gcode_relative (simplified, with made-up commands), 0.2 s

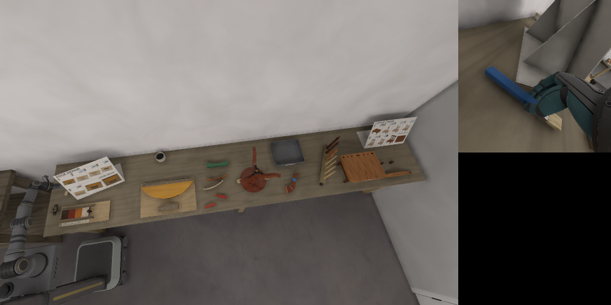R 639 -26 778, 19 -3 -98, -18 -98 0, 13, tips 13 28 104, 18 54 105, 3 54 105. Base. Camera 11 -1272 2521, 39 -7 -92, -15 -99 1

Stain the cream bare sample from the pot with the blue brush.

G91 G1 X-6.3 Y11.4 Z19.8 A-0.3 B-2.0 C1.0 S0.3
